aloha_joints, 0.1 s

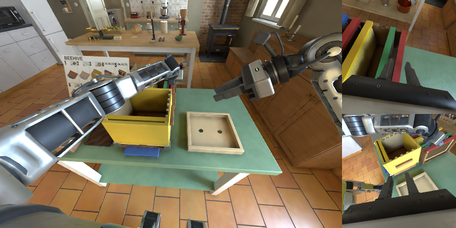R joints 52 41 -31 112 -85 83 -24, 435 -90 300, 13 75 -64, 99 -17 0, 32. L joints 75 5 -72 42 -145 57 49, 733 100 159, 69 7 -72, 10 -100 0, 34. Torso joints 439. Base. Head 9 46. Camera 119 13 514, 69 11 -72, 16 -99 0
[1.302, 0.094, -1.249, 0.726, -2.523, 0.990, 0.862, 0.31, 0.908, 0.720, -0.537, 1.951, -1.490, 1.441, -0.419, 0.29, 0.439, 0.000, 0.000, 0.000, 0.156, 0.802]

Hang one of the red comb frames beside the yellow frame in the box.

[1.279, 0.081, -1.258, 0.695, -2.536, 0.954, 0.869, 0.31, 0.909, 0.720, -0.537, 1.952, -1.490, 1.441, -0.419, 0.29, 0.439, 0.000, 0.000, 0.000, 0.153, 0.802]
